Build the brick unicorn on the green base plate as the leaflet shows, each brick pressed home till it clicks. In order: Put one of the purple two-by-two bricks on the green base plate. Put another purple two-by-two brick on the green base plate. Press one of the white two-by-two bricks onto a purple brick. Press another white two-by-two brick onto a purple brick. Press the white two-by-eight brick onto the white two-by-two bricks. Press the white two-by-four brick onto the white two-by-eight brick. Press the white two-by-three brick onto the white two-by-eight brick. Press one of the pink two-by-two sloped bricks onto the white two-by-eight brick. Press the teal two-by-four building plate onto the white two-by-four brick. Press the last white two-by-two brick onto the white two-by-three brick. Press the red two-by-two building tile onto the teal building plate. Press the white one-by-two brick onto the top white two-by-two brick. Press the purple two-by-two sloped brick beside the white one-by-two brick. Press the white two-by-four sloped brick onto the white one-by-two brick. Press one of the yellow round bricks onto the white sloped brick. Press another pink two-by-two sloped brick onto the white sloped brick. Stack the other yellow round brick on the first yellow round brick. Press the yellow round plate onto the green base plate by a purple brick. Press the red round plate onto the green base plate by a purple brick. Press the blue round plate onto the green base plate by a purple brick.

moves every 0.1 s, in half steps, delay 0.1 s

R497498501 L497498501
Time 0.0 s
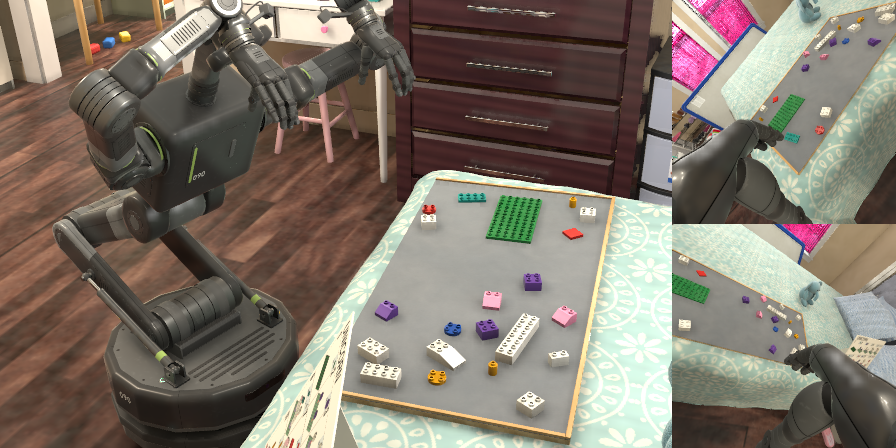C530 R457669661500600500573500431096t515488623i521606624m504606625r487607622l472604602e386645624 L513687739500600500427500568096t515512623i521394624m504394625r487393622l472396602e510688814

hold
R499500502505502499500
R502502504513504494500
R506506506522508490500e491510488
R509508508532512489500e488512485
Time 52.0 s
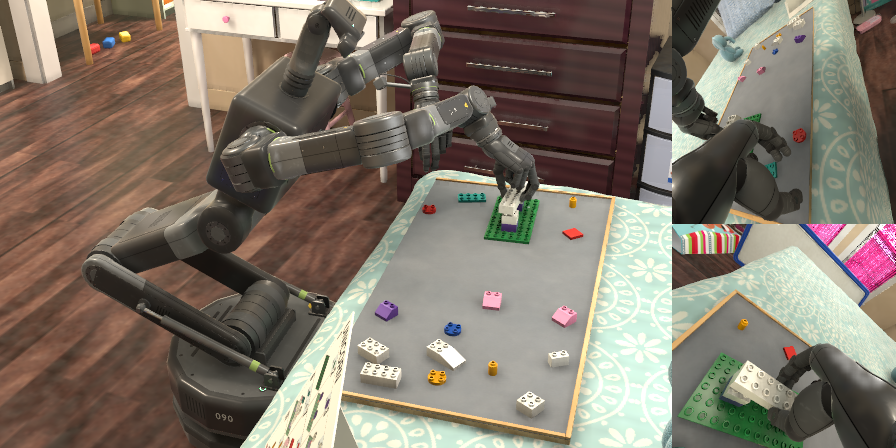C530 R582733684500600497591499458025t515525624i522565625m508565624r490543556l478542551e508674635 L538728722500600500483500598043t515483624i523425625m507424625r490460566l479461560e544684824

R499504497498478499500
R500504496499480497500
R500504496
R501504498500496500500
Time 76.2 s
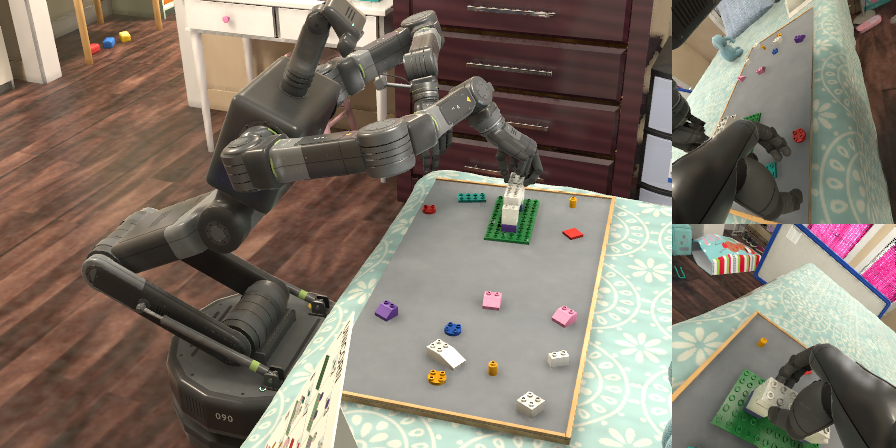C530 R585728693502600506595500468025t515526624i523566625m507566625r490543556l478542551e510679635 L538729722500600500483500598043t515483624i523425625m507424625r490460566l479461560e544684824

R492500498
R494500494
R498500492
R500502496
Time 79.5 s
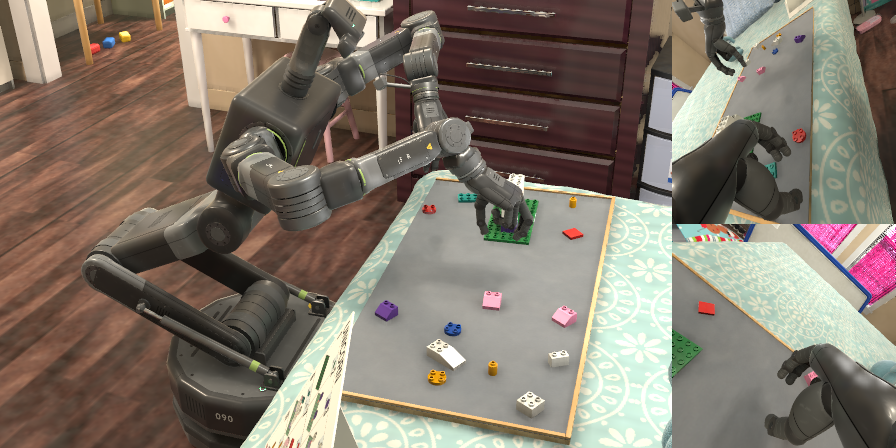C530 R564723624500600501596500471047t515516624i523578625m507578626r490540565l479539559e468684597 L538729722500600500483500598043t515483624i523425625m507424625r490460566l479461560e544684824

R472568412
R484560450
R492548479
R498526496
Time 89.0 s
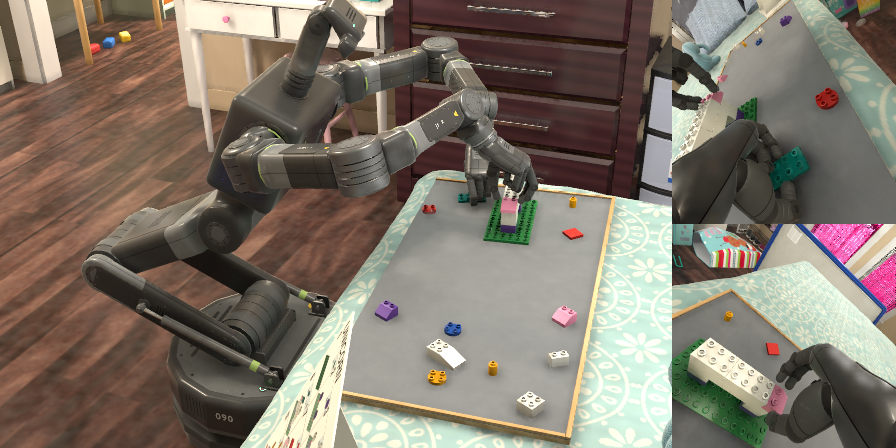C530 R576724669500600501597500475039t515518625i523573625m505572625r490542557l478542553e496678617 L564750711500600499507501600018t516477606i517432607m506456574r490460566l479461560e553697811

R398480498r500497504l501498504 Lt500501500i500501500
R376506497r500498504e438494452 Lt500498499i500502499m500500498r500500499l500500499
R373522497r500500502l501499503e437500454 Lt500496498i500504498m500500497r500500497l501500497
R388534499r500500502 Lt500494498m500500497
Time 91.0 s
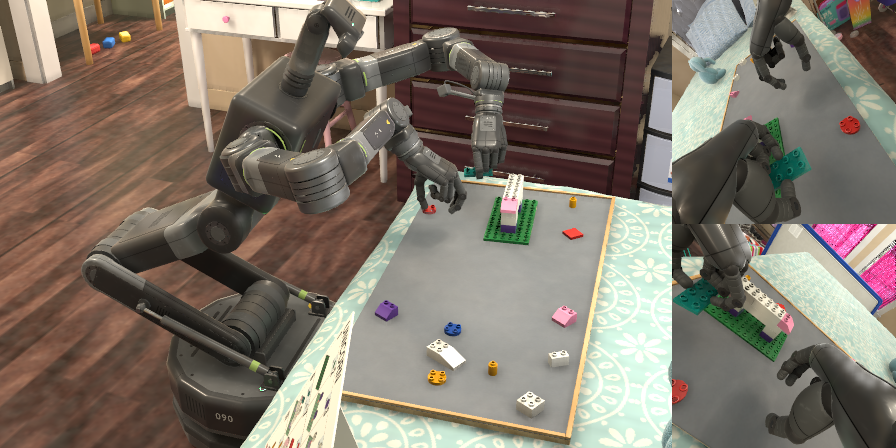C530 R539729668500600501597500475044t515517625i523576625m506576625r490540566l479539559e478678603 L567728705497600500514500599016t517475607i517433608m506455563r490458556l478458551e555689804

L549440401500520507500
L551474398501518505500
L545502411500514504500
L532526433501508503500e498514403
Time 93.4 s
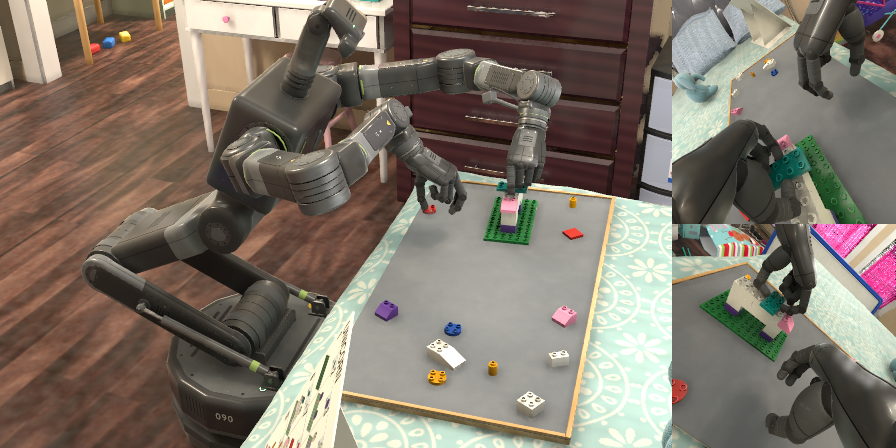C530 R539729668500600501597500475044t515517625i523576625m506576625r490540566l479539559e478678603 L581728679492600501530501595016t517475607i517433608m506455563r490457556l478458551e559691768

L502500501
L501500505
L498500508
L495500509
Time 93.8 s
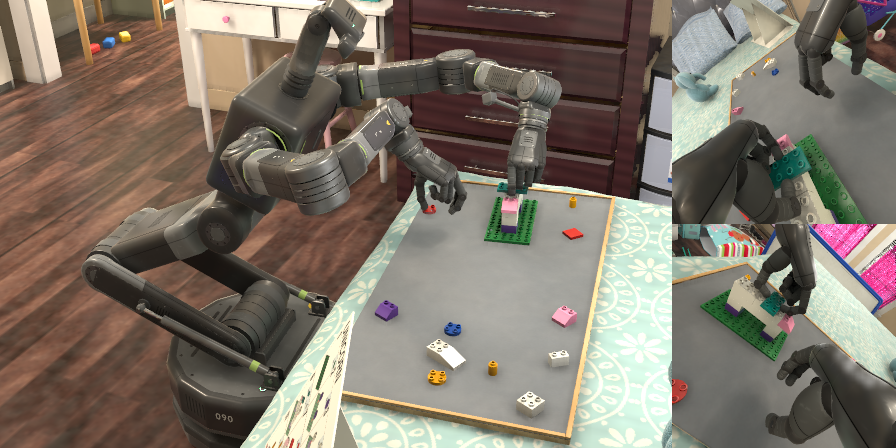C530 R539729668500600501597500475044t515517625i523576625m506576625r490540566l479539559e478678603 L581729679492600501530501595016t517475606i517433608m506455563r490457556l478458551e559691768

L492500505
L492500502
L494500499
L496500495
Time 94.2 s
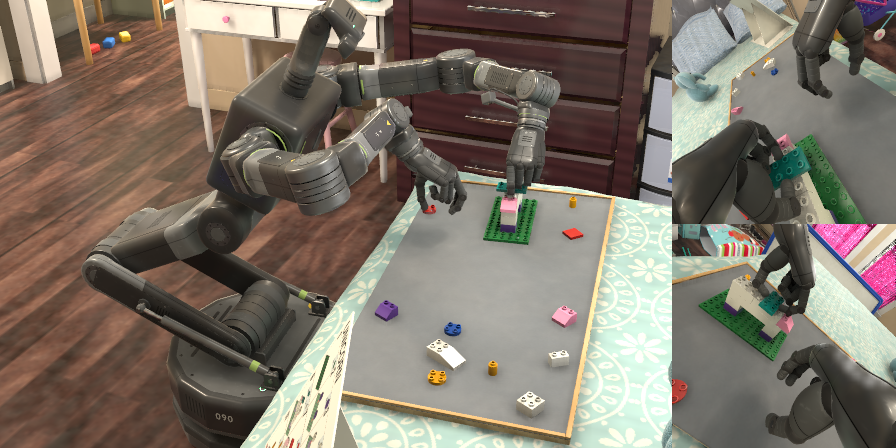C530 R539729668500600501597500475044t515517625i523576625m506576625r490540566l479539559e478678603 L580729680492600501530501596016t517475606i517432608m506455563r490457556l478458551e560691769

L499500495
L500502496
L500502500
L500502504t499496499i501506498
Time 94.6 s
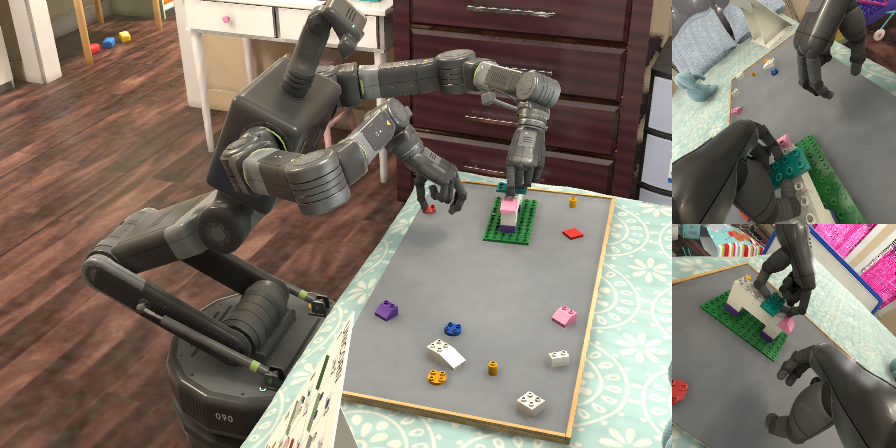C530 R539729668500600501597500475044t515517625i523576625m506576625r490540566l479539559e478678603 L580729679492600501530501595016t517475606i517433608m506455563r490457556l478458551e559691768

L500500504t500499499i501502499
L498498503t500501500i500499500
Lt500502500
Lt499503500i499498500
Lt499503501i499498500
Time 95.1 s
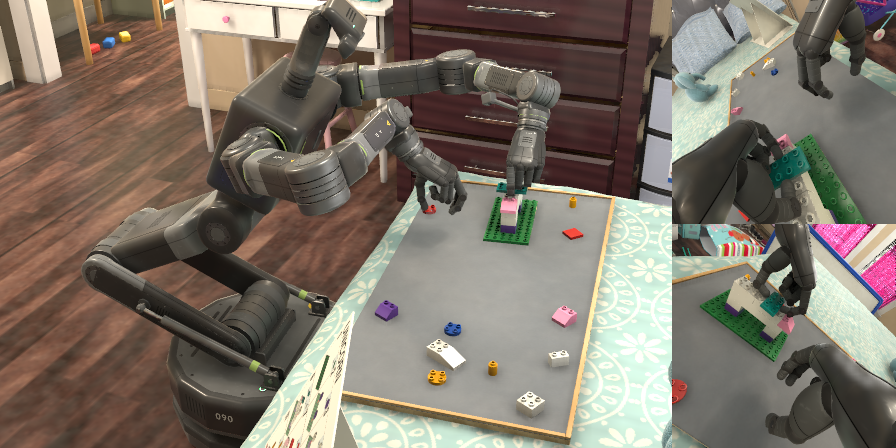C530 R539729668500600501597500475044t515517625i523576625m506576625r490540566l479539559e478678603 L580729679492600501530501595018t517476606i517431608m506455563r490457556l478458551e559691768

L498494503t499504501i499496500
L497484501t500504501i500497500
L497476501503500499500t501498500i501504500m500501511r500502510l501503509
L496476500t501490500i501511500
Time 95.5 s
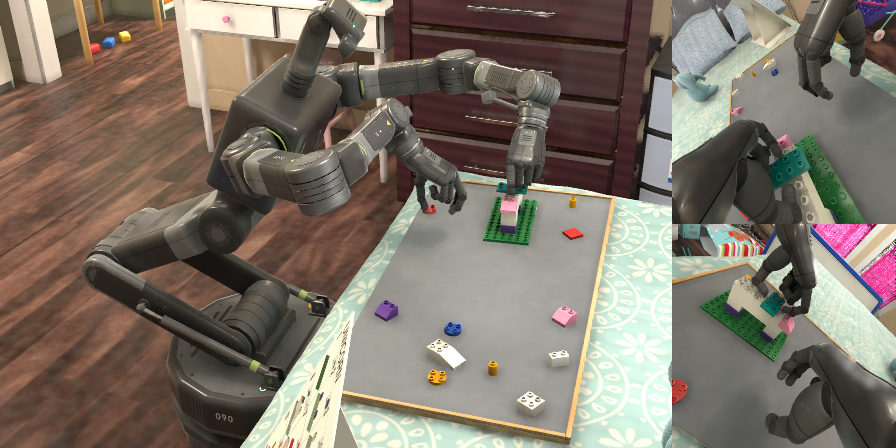C530 R539729668500600501597500475044t515517625i523576625m506576625r490540566l479539559e478678603 L580727679492600501530501595024t516480607i517427608m506455563r490457556l478458551e559691769

L497484501t501488500i501511500
L497492501t501490500i501506500
L499494502t500502499i500501499
Lt500503498i501503498m500500499r500500499l500500498
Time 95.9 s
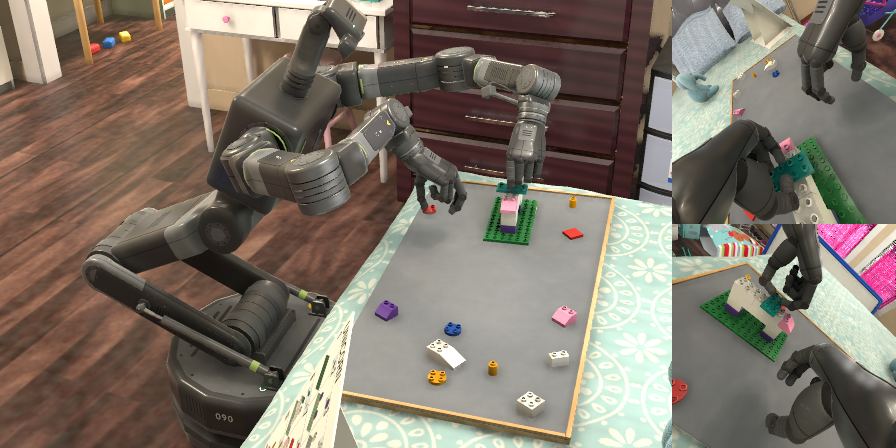C530 R539729668500600501597500475044t515517625i523576625m506576625r490540566l479539559e478678603 L580725679492600503530500595006t517468607i518438608m506456574r490459566l479461560e559689768

Lt500503500i500501500m500500501r500501500l501500500
L497500501t500498500m500500501
L497504501t500496501l500500501
L497510501t500499500i500501500
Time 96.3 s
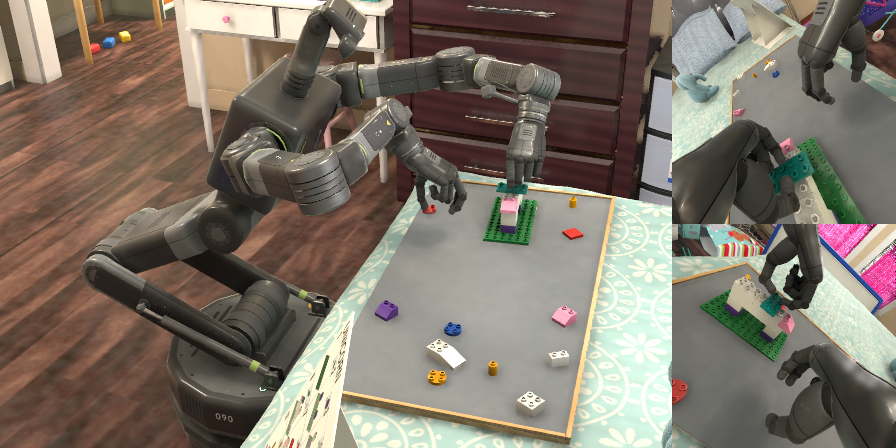C530 R539729668500600501597500475044t515517625i523576625m506576625r490540566l479539559e478678603 L580725679492600503530500595007t517470606i518439608m506457574r490460566l479461560e559689767

L498516503t500498499i500503499m500500499r500500499l500500499e501504498
L498518503t500498500i500501500m500499500r500499500l501500500
L501516503t500498499i500501499m500500499
L501520503t500497499i500503499m500500498r500500499l500499499
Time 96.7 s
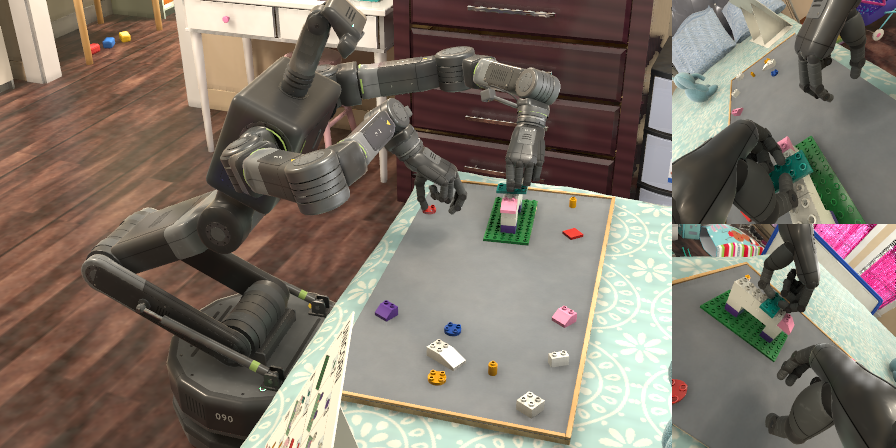C530 R539729668500600501597500475044t515517625i523576625m506576625r490540566l479539559e478678603 L580727679492600502530500595004t517467606i518441607m506456574r490460565l479461559e559689768

L501522503t501495499i501504499m500500497r500500497l500500497
L501520503m500500497l501500497
Lt500497500m500500497r500500497l501499497
Lt500500501i500500502m500500497r500500497l501499498
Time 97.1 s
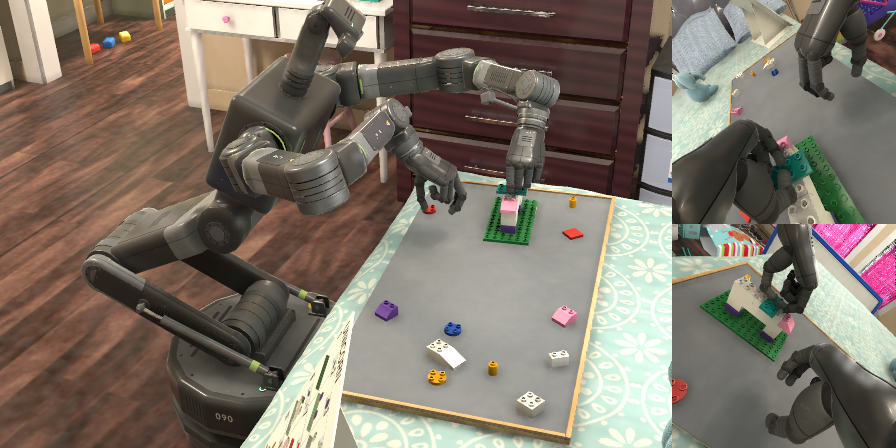C530 R539729668500600501597500475044t515517625i523576625m506576625r490540566l479539559e478678603 L580728679492600502530501596000t518463604i519444604m506456570r490460563l479461557e559691768

Li499499502m500500497l500500498
Lt500502502i499498503m500500497r500499497l500500498
L499512506i499497503m500500499r500499499
L499506506t500503502m500500501r500499500l500500501
L499494506m500500503r500500502
L500478504501498498500i499497503m500500503r500500503l500500502
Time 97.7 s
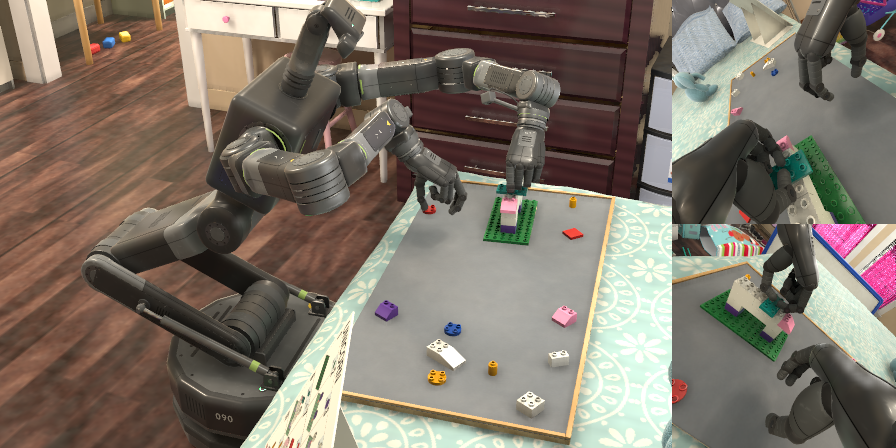C530 R539729668500600501597500475044t515517625i523576625m506576625r490540566l479539559e478678603 L580728679492600502530500595000t518464604i519443604m506456567r490459560l479460554e559691768

L500464504501490498500t500502502m500500503l500500502
L498454503498478499500i500498501m500500505r500501505l500501504
L496458502500472500500m500501503r500501503l501501503
L499468502500476500500i500499501m500500502r500500502l500500502
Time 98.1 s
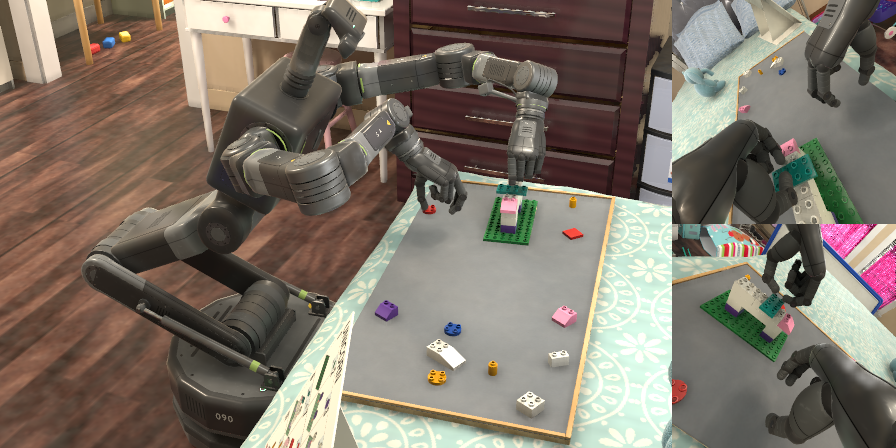C530 R539729668500600501597500475044t515517625i523576625m506576625r490540566l479539559e478678603 L580722679492600502521500598003t518466606i518440607m507457572r490460564l478461558e559688769

L500480500500484500500m500500501r500500501l500500501
L499490502l500500501
hold
hold
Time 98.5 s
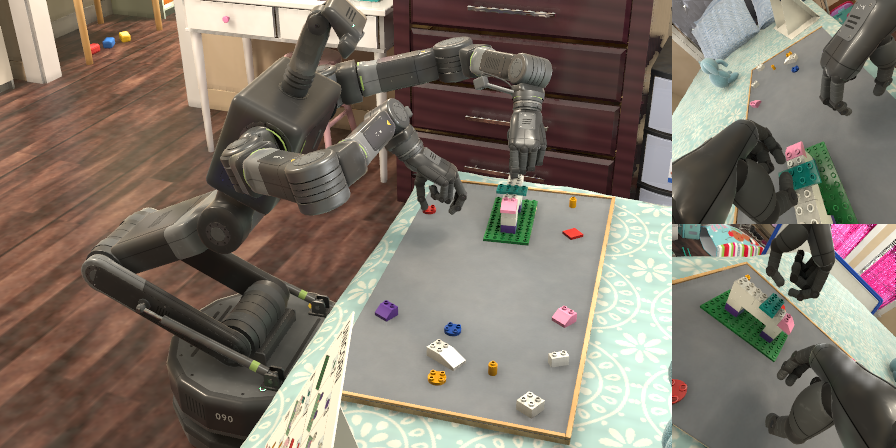C530 R539729668500600501597500475044t515517625i523576625m506576625r490540566l479539559e478678603 L580719679492600501512500599003t518466606i518439608m507457574r490460566l478461560e559685772

hold
B500499504
B499497515
B499493532
B498489547
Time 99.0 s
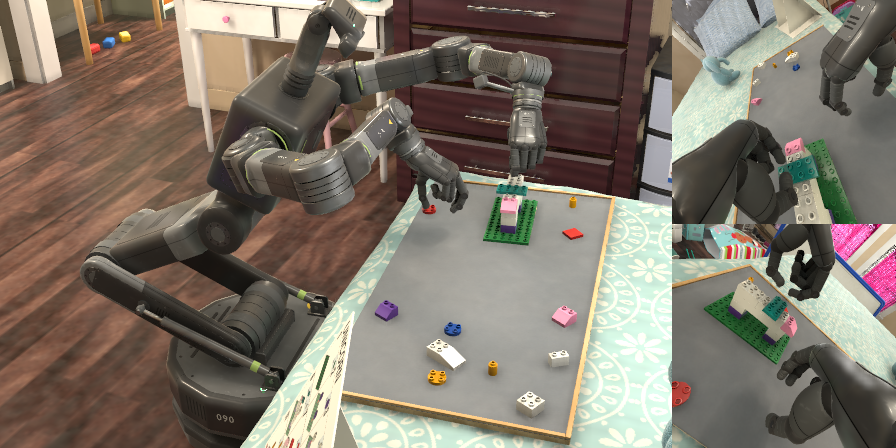C530 R541729670500600501597500477044t515517625i523576625m506576625r490540566l479539559e480678604 L581719683492600501509500600003t518466606i518439608m507457574r490460566l478461560e558685773

B498486559
B498485568
B498484573
B498484573
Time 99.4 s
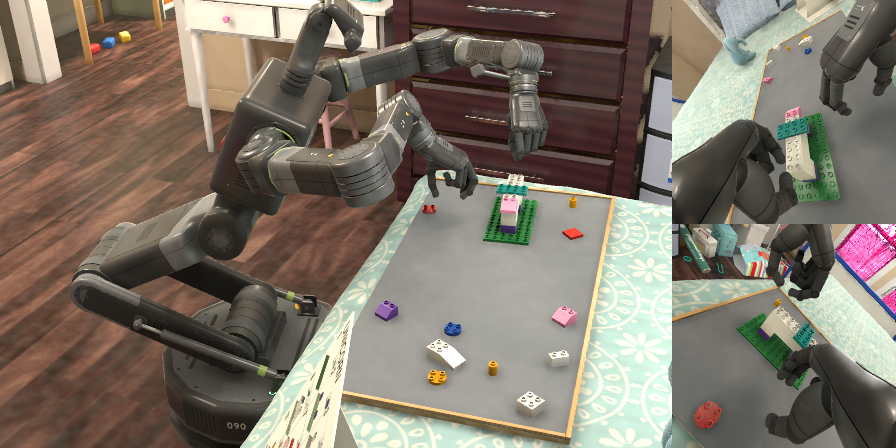C530 R548729685500600501600500494044t515517625i523576625m506576625r490540566l479539559e498678608 L585719704492600499492500600003t518466606i518439608m507457574r490460566l478461560e548685788

B498485566
B498488556
B498490544
B499494529
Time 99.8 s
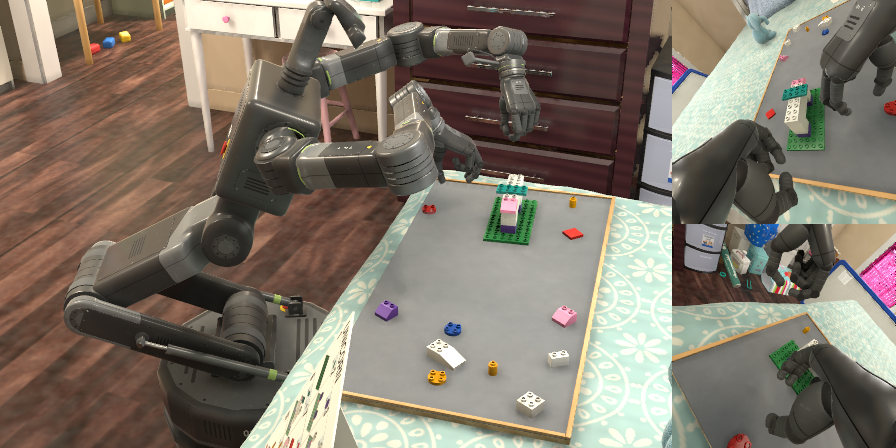C530 R552729702499600501599500513044t515517625i523576625m506576625r490540566l479539559e518678618 L586719728492600498474500597003t518466606i518439608m507457574r490460566l478461560e533685804

hold
hold
hold
hold
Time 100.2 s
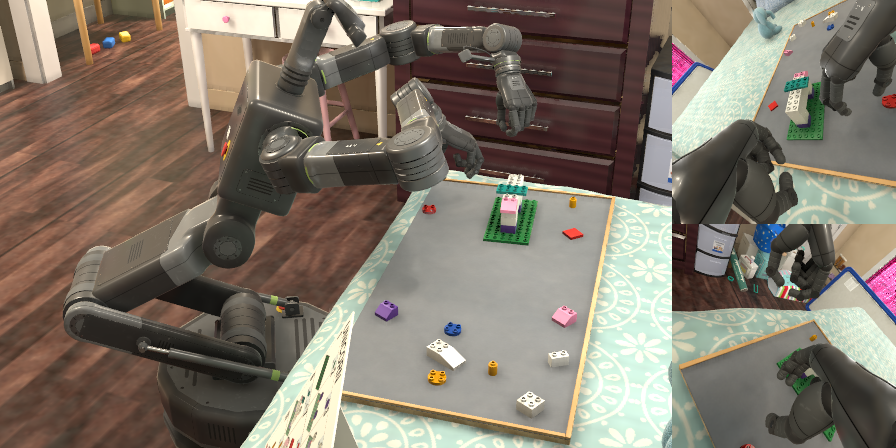C530 R553729706499600501599500516044t515517625i523576625m506576625r490540566l479539559e523678622 L586719732492600497471500596003t518466606i518439608m507457574r490460566l478461560e528685808

R498498496m500501500
R498498480500502500500t500499500i500502500m500502500
R501498456500504500500
R501498421500508500500
